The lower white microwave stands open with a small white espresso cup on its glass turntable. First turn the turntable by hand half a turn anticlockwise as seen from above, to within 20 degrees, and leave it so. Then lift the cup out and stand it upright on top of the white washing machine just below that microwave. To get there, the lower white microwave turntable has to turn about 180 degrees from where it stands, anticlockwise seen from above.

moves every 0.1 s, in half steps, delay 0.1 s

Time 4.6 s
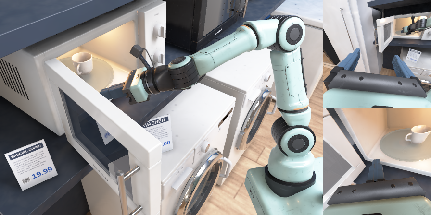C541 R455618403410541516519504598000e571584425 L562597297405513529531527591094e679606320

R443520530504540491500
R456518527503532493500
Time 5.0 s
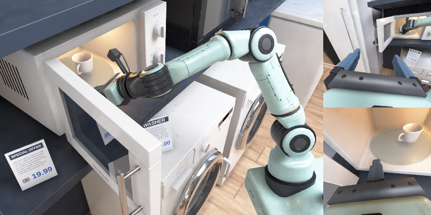C541 R445622408419546536541500591000e557590421 L562597297405513529531527591094e679606320

hold
hold
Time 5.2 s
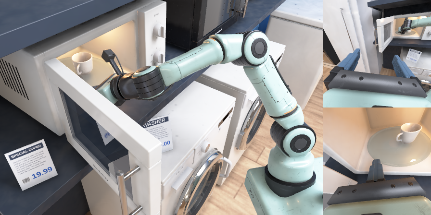C541 R443623409421547540545500589000e556591420 L562597297405513529531527591094e679606320

hold
hold
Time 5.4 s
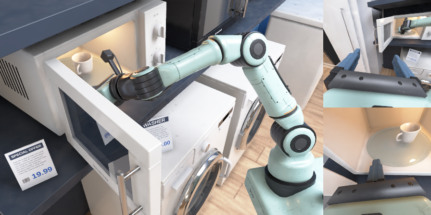C541 R443622409421547540545500589000e556591420 L562597297405513529531527591094e679606320

R487510517502496503500
R473518536503492508500
R442522555503492508500
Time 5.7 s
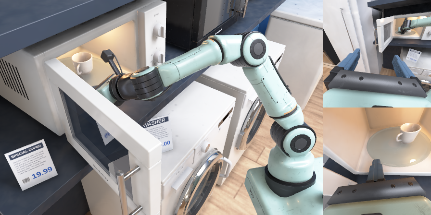C541 R442623410420546539544500590000e556591422 L562597297405513529531527591094e679606320

R415518560501494506500
R391512560502496503500
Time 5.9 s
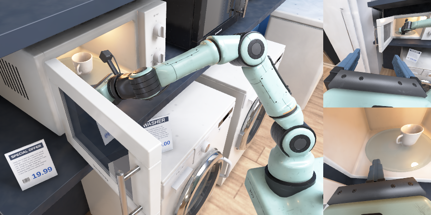C541 R437625415418543537542500591000e552594422 L562597297405513529531527591094e679606320

R385508554
R393506547
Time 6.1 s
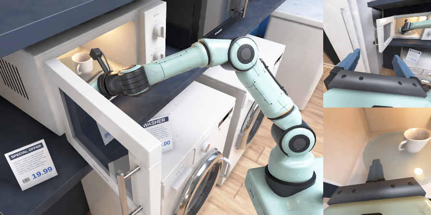C541 R427626421417543537541500591000e544601422 L562597297405513529531527591094e679606320

R409508540
R441516527
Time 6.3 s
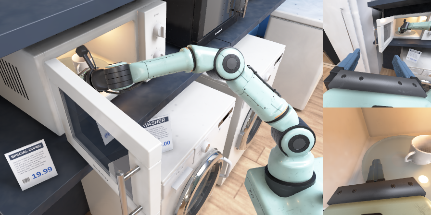C541 R417627425417543537541500591000e537609419 L562597297405513529531527591094e679606320

R474522511
R511516491501502502500
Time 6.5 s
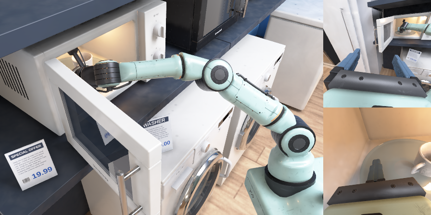C541 R412629427417543537541500591000e534613418 L562597297405513529531527591094e679606320

R541508479
R568508477499508498500
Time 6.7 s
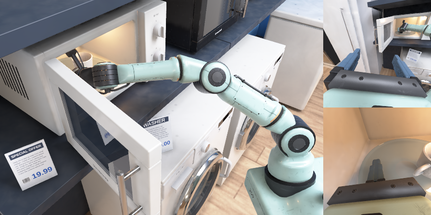C541 R413629427417541537541500591000e536610419 L562597297405513529531527591094e679606320

R586510487499512498500
R595510505499518498500
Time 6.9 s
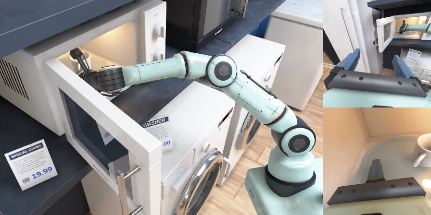C541 R419629424418541539543500590000e542603421 L562597297405513529531527591094e679606320

R596510526499522498500
R588510547498526497500
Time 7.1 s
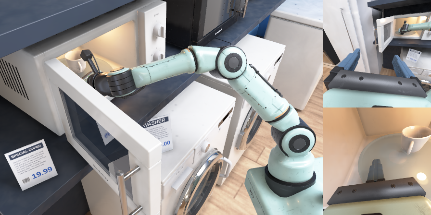C541 R428629425420541543548500588000e548598422 L562597297405513529531527591094e679606320

R578510565498530497500
R561508580498530497500
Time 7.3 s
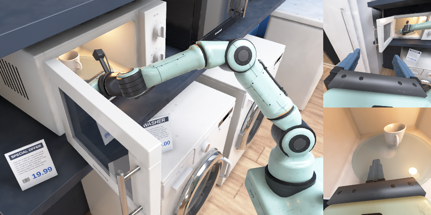C541 R436629429423541549554501584000e552595424 L562597297405513529531527591094e679606320

R542508591501530497500
R520508598501528497500
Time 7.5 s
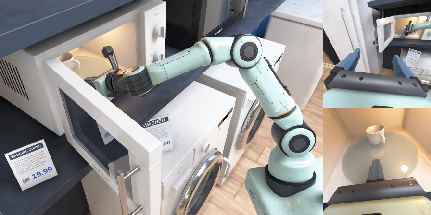C541 R441629436428541556562501579000e554593425 L562597297405513529531527591094e679606320

R501508600499526498500
R479508595499520498500
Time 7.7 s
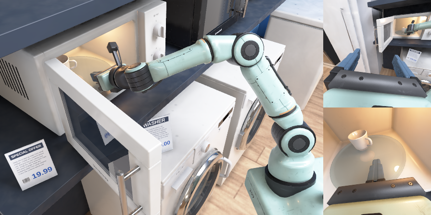C541 R443629445433541562568500573000e553595426 L562597297405513529531527591094e679606320

R460508588499514498500
R451508570499508498500
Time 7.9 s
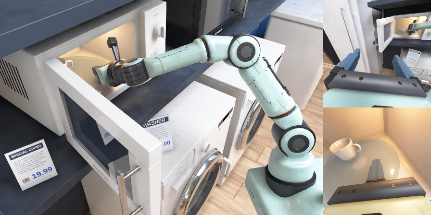C541 R440629453437541566572500569000e550598427 L562597297405513529531527591094e679606320

R452506551
R467496530
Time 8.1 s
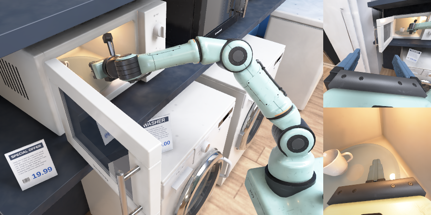C541 R436629459438541567574501568000e545602427 L562597297405513529531527591094e679606320

R488484512
R512482488
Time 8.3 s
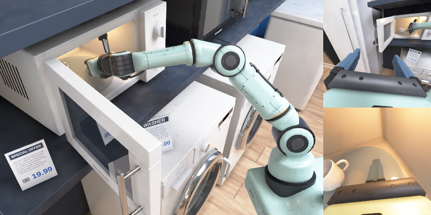C541 R433629462439542567574500567000e544604426 L562597297405513529531527591094e679606320

R526484463500500500516
R529492437503498501500
